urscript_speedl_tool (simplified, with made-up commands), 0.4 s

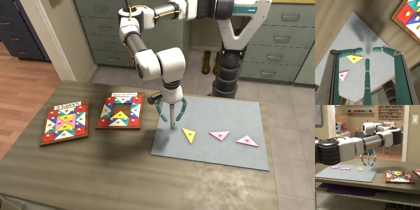R 11 691 541, -1 100 0, -2 0 100, 38, tips 0 -25 199, 22 13 199, -22 13 199. Base. Camera 758, -5 73 68, 100 7 0

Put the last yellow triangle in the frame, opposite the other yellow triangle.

speedl(in_tool([-0.114, -0.045, 0.048, -0.01, -0.01, 0.00]), a=5)
rq_move(199)
set_thumb([0.000, 0.000, 0.000])
set_index([0.000, 0.000, 0.000])
set_middle([0.000, 0.000, 0.000])
set_base([0.000, 0.000, 0.000])
